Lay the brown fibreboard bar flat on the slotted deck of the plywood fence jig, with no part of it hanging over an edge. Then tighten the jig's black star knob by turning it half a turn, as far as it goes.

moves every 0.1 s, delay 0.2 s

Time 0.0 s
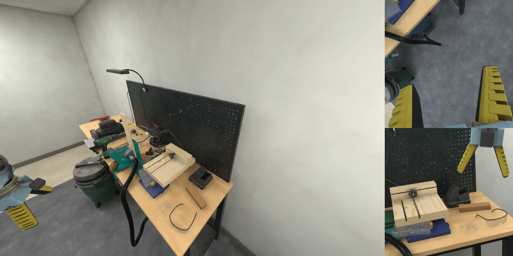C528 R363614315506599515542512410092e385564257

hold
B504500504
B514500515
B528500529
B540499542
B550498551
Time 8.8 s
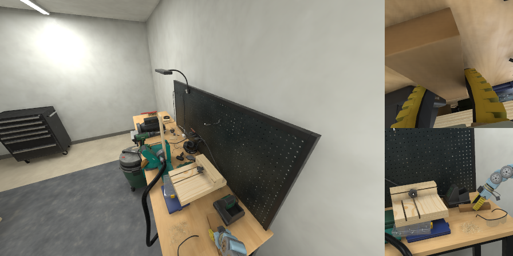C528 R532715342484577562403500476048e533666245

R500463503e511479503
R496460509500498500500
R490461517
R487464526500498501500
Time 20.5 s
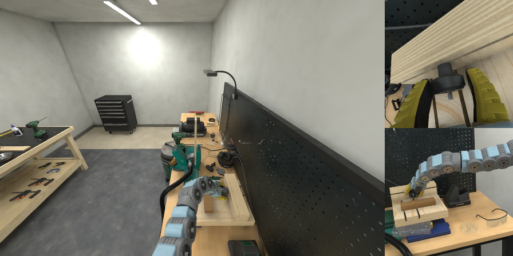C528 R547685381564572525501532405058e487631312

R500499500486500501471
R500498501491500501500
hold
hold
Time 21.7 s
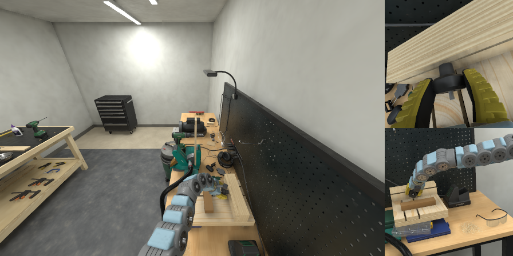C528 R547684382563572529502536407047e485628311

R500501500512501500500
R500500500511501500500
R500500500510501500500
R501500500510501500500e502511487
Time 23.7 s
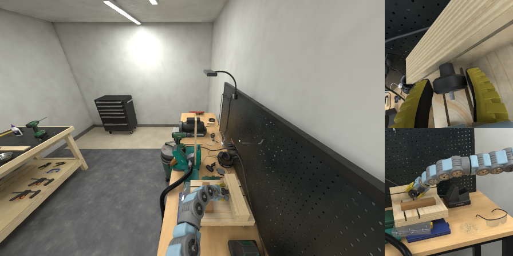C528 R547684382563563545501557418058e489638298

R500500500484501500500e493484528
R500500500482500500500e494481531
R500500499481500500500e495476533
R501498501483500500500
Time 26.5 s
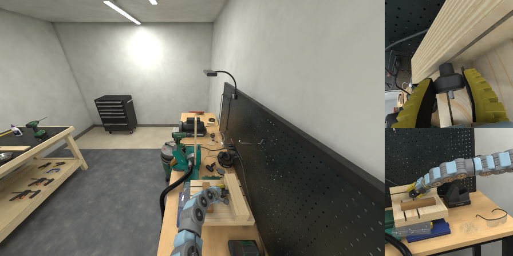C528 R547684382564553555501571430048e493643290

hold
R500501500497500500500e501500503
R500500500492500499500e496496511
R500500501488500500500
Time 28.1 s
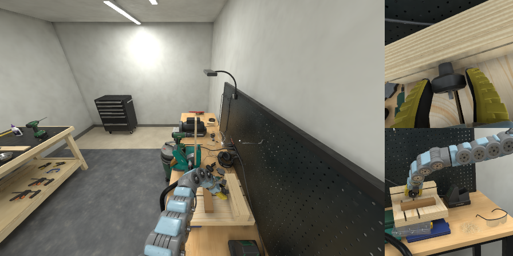C528 R547684382565576511502512401048e487621322

hold
R500501499503500500500
R500501499508500500500
R500501499513501500500
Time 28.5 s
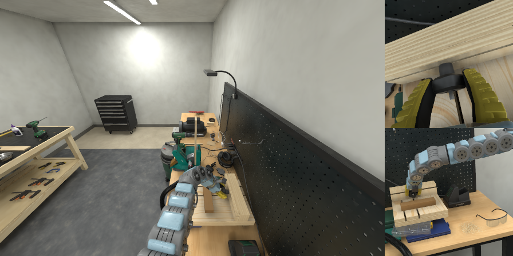C528 R547684382564576511502513401047e487621322

R500501499516501500500
R500501499518500500500e497520469
R500501499519500500500
R500500499515501500500
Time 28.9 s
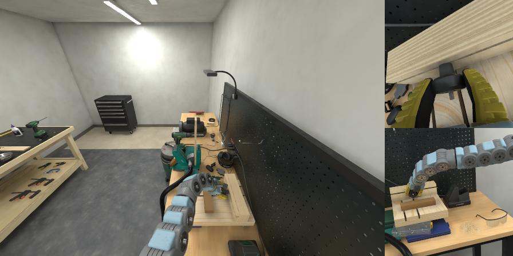C528 R547684382564571529502536407047e485629310

R500500500512501500500
R501500500511501500500
R500500500510501500500
R501500500510501500500e500509487
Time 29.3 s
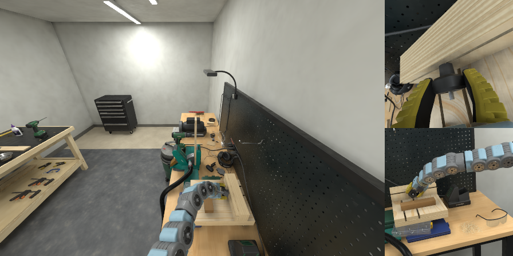C528 R547684382563564543502555416047e484633302

R501499500510501500500e506514484
R502498501509501500500e515518483
R501499501507500500500e520518483
R501499501506500501500e520514485
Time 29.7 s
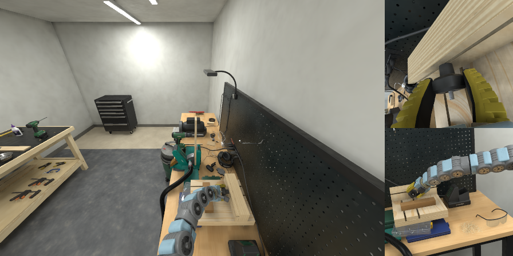C528 R547684382564557552501566425047e487639295

R501499501506500501512
hold
R500500501
hold
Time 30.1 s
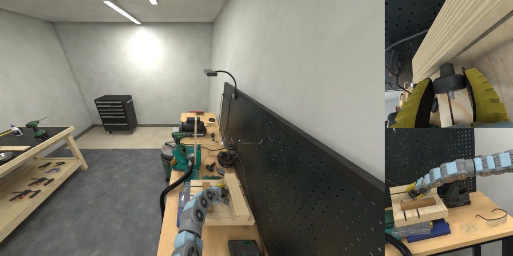C528 R548684382564553556502572430058e493643290

hold
hold
R500501499494500500500e503499506
R500501499489500500500
R500499501486500500500
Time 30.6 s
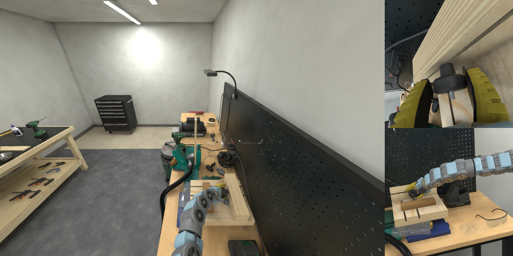C528 R547684382564554555501571429058e493643291

R499501500485500500500
R500500501485500500500e492487524
R501500499485501500500e495488525
R501499500484501500500e494484527
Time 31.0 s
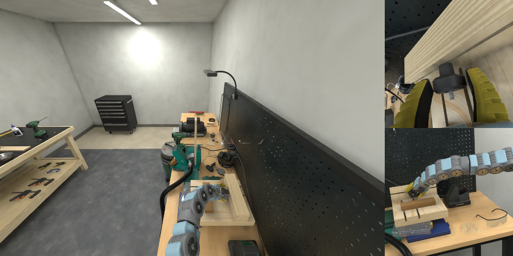C528 R547684382564564543502555416058e489638301

R500501500482500500500e493479531
R500500500481500501500e496474534
R499499500482501501500
R500497501485501500500
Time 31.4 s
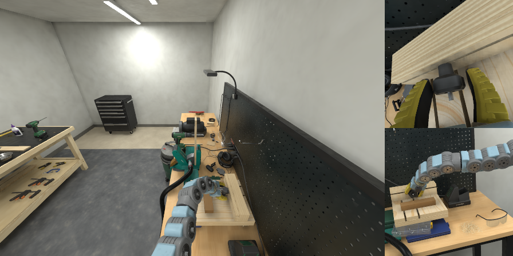C528 R547685382564572525502532405058e486630313

R499498501489500500471
R501499499494500501500
R500499500498500501500
hold
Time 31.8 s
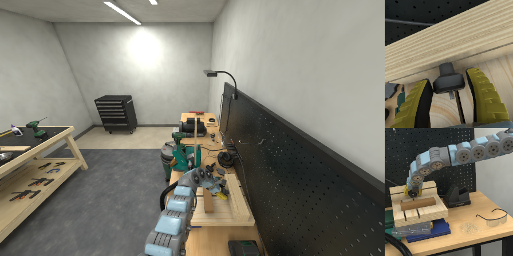C528 R547684382565575511502512401050e487620323

R500500500501500501500
R500501499506500501500
R500501499511500500500
R500501499514500500500e495523474
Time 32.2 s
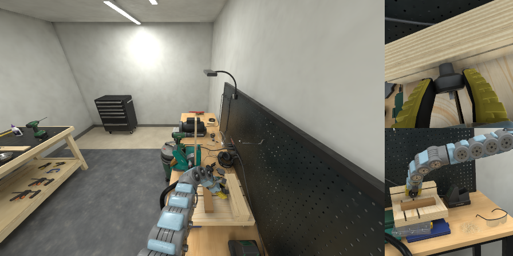C528 R547684382564576511502514401047e486621321

R500501499517500500500
R501501499518501499500
R500501499519501499500e498518470
R500501499521500500500
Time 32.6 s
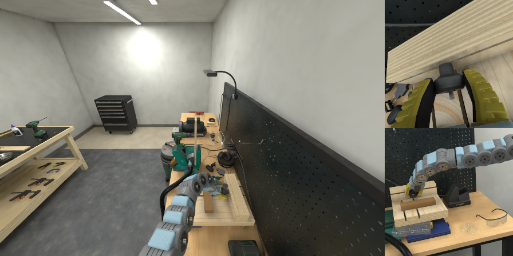C528 R547684382563572529502536407047e485630309

R500500500519500500500
R500500500512501500500
R501499500507501500500e501507491
R503496501507501500500e510512488
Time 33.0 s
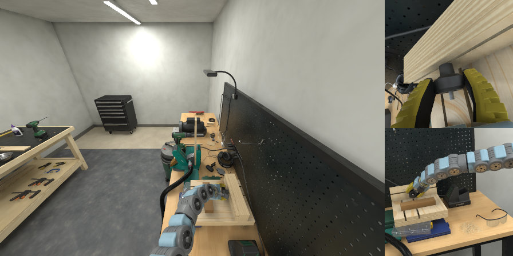C528 R547684382564560548502561421048e484635299

R503496501508501500500e518517484
R502499501508500501500e522517481
R501499502508499501500e519513483
R500500502507499500500
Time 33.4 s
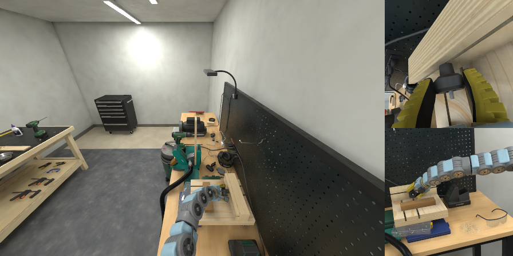C528 R547684382564557551501566425047e490641293

R500500502506500500500
hold
hold
R500500502503500500511
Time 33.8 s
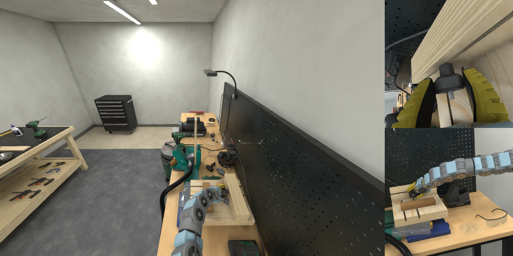C528 R547684381564554554501570429047e493643291

hold
hold
hold
R500499500e508504495
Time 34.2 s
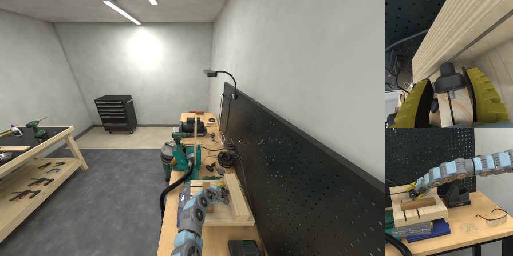C528 R547684382564554555501571430057e492643291

R498495497e515504491
R494492494e516502489
R490489491498500500500e517499488
R487484490497499501500e516494491
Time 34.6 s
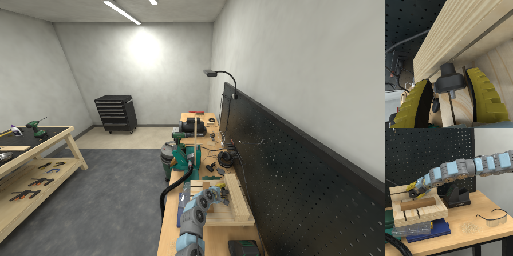C528 R546682381564553556501572431057e497644287

R485479490493499501535
R481474488486500500500
R479466490481500500500
R480463491478501500500
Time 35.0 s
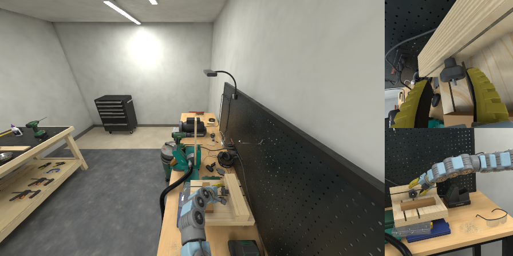C528 R540674376564557552502566425070e501639286

R482465492478501500500e472480535
R485475493483501500500e476489529
R492481495489501500500e481488520
R495492498493501500500e487494511
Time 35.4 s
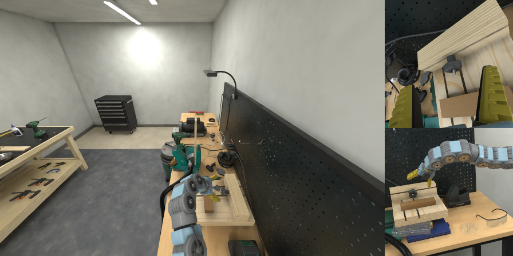C528 R531661372564569533502542409092e492630296

R499497499
hold
hold
hold
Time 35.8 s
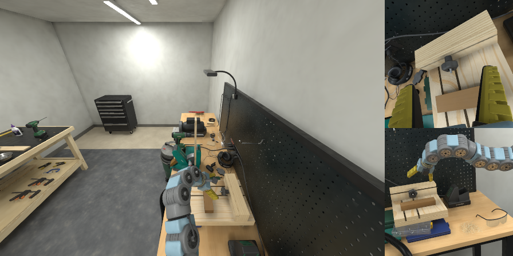C528 R529657371564572527502534406092e489629299

hold
hold
hold
hold
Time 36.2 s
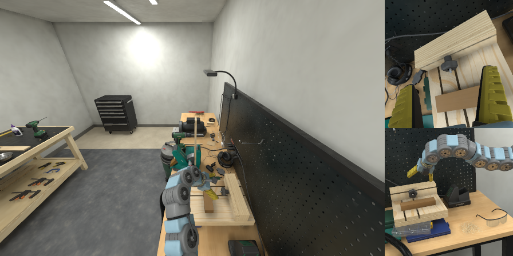C528 R529657371564572527501534406092e489629299

hold
hold
hold
hold
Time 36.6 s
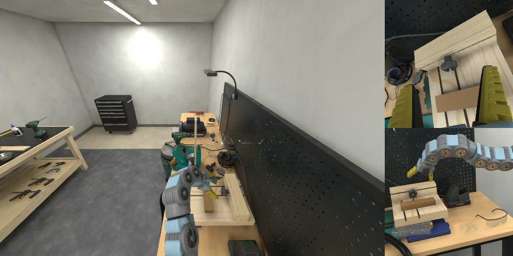C528 R529657371564572527501534406092e489629299

done
